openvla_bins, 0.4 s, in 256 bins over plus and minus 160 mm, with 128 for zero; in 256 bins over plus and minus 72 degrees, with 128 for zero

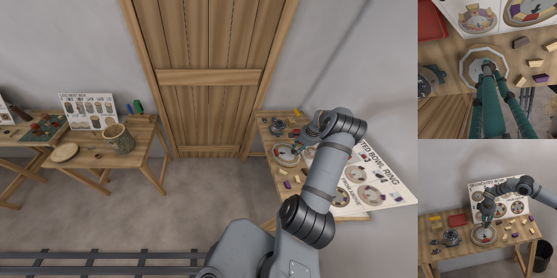R 546 71 880, 11 54 83, 56 66 -50, 32. Base. Camera 822, 0 -63 -78

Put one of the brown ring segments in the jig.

144 104 161 137 154 160 47 128 128 128
